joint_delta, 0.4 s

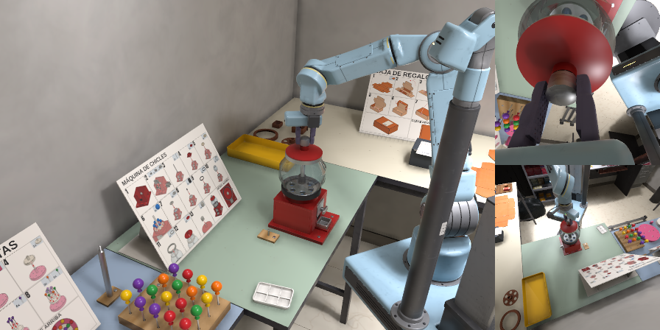R joints 16 18 57 107 -38 76 -134, 427 206 302, 1 -1 -100, -34 -94 0, 30. Torso joints 509. Base. Camera -616 843 918, 80 -33 -50, -38 -92 0

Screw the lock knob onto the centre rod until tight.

R487497485499507498554470 B500500500
